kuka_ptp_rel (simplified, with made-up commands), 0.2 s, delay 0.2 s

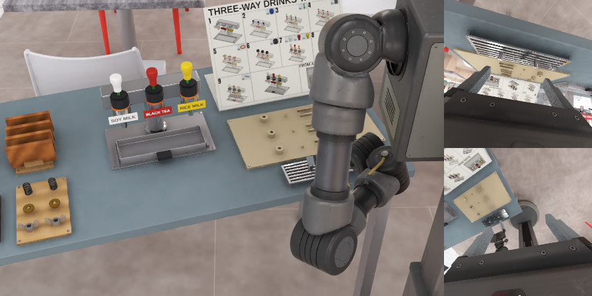R joints 145 -7 -133 103 -30 43 -158, 456 -8 448, 0 0 -100, 0 -100 0, 110. L joints -29 9 -44 130 71 -36 -23, 293 218 72, 70 19 -68, -26 97 0, 110. Torso joints 868. Base. Camera -840 465 1131, 74 2 -67, 0 -100 -3

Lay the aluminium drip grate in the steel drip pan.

R: PTP_REL {A1 -0.03, A2 -0.13, A3 0.02, A4 -0.16, A5 -0.02, A6 0.10, A7 0.02}
L: PTP_REL {A1 0.15, A2 1.07, A3 -0.71, A4 -2.01, A5 -1.24, A6 2.56, A7 3.27}
